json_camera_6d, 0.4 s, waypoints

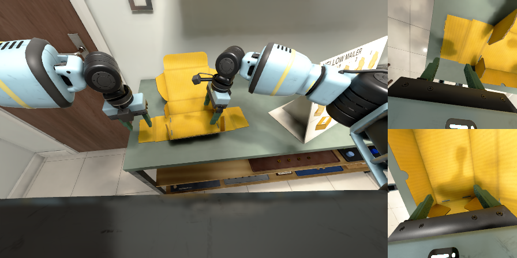R 65 -72 537, -19 59 79, -17 -81 56, 98. L -197 -14 471, 6 56 83, 98 -19 6, 60. Base. Head -1 55. Camera 468, 0 -57 -82
{"right": {"position": [0.065, -0.072, 0.537], "rotation": [-0.966, 0.030, -0.257, -0.174, -0.810, 0.560], "gripper": 0.098}, "left": {"position": [-0.197, -0.014, 0.471], "rotation": [-0.191, -0.810, 0.555, 0.980, -0.190, 0.060], "gripper": 0.060}, "base": [0.000, 0.000, 0.000], "head": [-0.022, 0.968]}

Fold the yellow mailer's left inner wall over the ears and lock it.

{"right": {"position": [0.066, -0.037, 0.585], "rotation": [-0.965, 0.031, -0.259, -0.176, -0.810, 0.559], "gripper": 0.098}, "left": {"position": [-0.211, 0.021, 0.517], "rotation": [-0.189, -0.807, 0.559, 0.980, -0.194, 0.052], "gripper": 0.060}, "base": [0.000, 0.000, 0.000], "head": [-0.022, 0.966]}
